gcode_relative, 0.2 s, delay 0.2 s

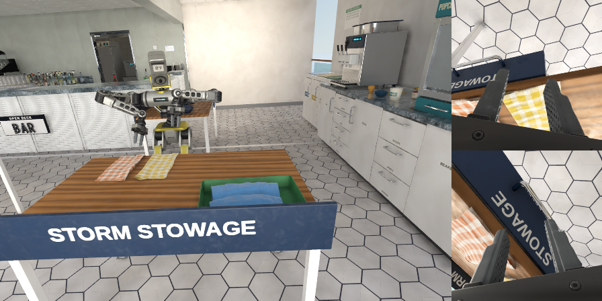R 435 -111 839, 61 -8 -79, -71 39 -59, 41. L 435 167 952, 23 -12 -97, 49 87 0, 41. Base. Camera 1984 554 1377, -93 -3 -38, -1 100 -6

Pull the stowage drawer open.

T1 G91 G1 X14.3 Y5.8 Z-25.0 A-2.7 B-0.9 C4.7 S40.9
